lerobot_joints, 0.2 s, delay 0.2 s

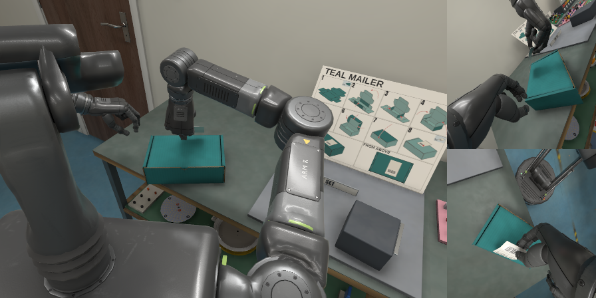R joints 107 14 -83 82 92 -93 -114, 558 -10 975, 70 9 -71, -71 1 -70, 0, tips 15 41 124, 24 51 125, 6 52 125, -10 43 56, -22 42 51. L joints 70 50 -47 90 102 -61 -34, 574 182 936, 16 -31 -94, -44 83 -35, 14, tips 15 -32 124, 23 -61 125, 7 -61 125, -10 -40 66, -21 -39 59. Torso joints 204. Base. Camera -83 -154 1441, 76 5 -65, 8 -100 3
{"right_j1.pos": 107.1, "right_j2.pos": 14.4, "right_j3.pos": -83.4, "right_j4.pos": 82.0, "right_j5.pos": 92.3, "right_j6.pos": -92.9, "right_j7.pos": -114.5, "right_grip.pos": 0, "right_thumb_x.pos": 14.8, "right_thumb_y.pos": 40.6, "right_thumb_z.pos": 123.7, "right_index_x.pos": 24.2, "right_index_y.pos": 51.1, "right_index_z.pos": 125.5, "right_middle_x.pos": 5.9, "right_middle_y.pos": 52.4, "right_middle_z.pos": 125.0, "right_ring_x.pos": -9.7, "right_ring_y.pos": 43.2, "right_ring_z.pos": 55.7, "right_little_x.pos": -21.9, "right_little_y.pos": 41.7, "right_little_z.pos": 50.7, "left_j1.pos": 70.2, "left_j2.pos": 49.8, "left_j3.pos": -47.4, "left_j4.pos": 90.1, "left_j5.pos": 102.0, "left_j6.pos": -60.9, "left_j7.pos": -34.5, "left_grip.pos": 15, "left_thumb_x.pos": 15.3, "left_thumb_y.pos": -32.2, "left_thumb_z.pos": 124.1, "left_index_x.pos": 23.4, "left_index_y.pos": -61.4, "left_index_z.pos": 125.3, "left_middle_x.pos": 6.5, "left_middle_y.pos": -61.4, "left_middle_z.pos": 125.2, "left_ring_x.pos": -9.7, "left_ring_y.pos": -40.2, "left_ring_z.pos": 66.0, "left_little_x.pos": -20.9, "left_little_y.pos": -39.4, "left_little_z.pos": 59.3, "t1.pos": 204.1, "forward.pos": 0.0, "left.pos": 0.0, "turn_left.pos": 0.0}

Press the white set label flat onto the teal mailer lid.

{"right_j1.pos": 106.1, "right_j2.pos": 14.7, "right_j3.pos": -83.8, "right_j4.pos": 82.9, "right_j5.pos": 91.5, "right_j6.pos": -92.1, "right_j7.pos": -114.0, "right_grip.pos": 0, "right_thumb_x.pos": 15.0, "right_thumb_y.pos": 49.4, "right_thumb_z.pos": 120.9, "right_index_x.pos": 22.9, "right_index_y.pos": 47.6, "right_index_z.pos": 124.2, "right_middle_x.pos": 5.4, "right_middle_y.pos": 48.2, "right_middle_z.pos": 122.8, "right_ring_x.pos": -9.8, "right_ring_y.pos": 42.6, "right_ring_z.pos": 55.9, "right_little_x.pos": -21.5, "right_little_y.pos": 41.4, "right_little_z.pos": 51.4, "left_j1.pos": 70.9, "left_j2.pos": 46.3, "left_j3.pos": -48.4, "left_j4.pos": 89.4, "left_j5.pos": 99.9, "left_j6.pos": -59.7, "left_j7.pos": -33.1, "left_grip.pos": 15, "left_thumb_x.pos": 15.3, "left_thumb_y.pos": -31.8, "left_thumb_z.pos": 124.5, "left_index_x.pos": 23.4, "left_index_y.pos": -61.5, "left_index_z.pos": 125.3, "left_middle_x.pos": 6.5, "left_middle_y.pos": -61.4, "left_middle_z.pos": 125.1, "left_ring_x.pos": -10.5, "left_ring_y.pos": -39.9, "left_ring_z.pos": 66.0, "left_little_x.pos": -20.6, "left_little_y.pos": -39.5, "left_little_z.pos": 59.3, "t1.pos": 204.1, "forward.pos": 0.2, "left.pos": 0.0, "turn_left.pos": 0.0}
